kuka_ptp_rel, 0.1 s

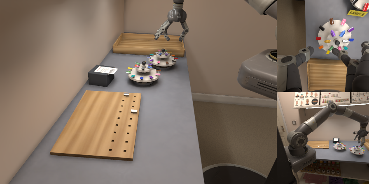R joints -1 56 -35 66 9 78 -99, 727 -202 198, 1 0 -100, 73 69 0, 55, tips 0 -39 175, 30 114 166, 0 38 178, -30 115 165. Torso joints 776. Base. Camera -113 880 580, 63 -59 -50, -67 -74 2

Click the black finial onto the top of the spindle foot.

PTP_REL {A1 0.40, A2 -1.35, A3 -0.19, A4 1.64, A5 -0.27, A6 -0.29, A7 -1.04}
GRIP(59.7)
SET_index({index_x 0.0, index_y 1.0, index_z -1.1})
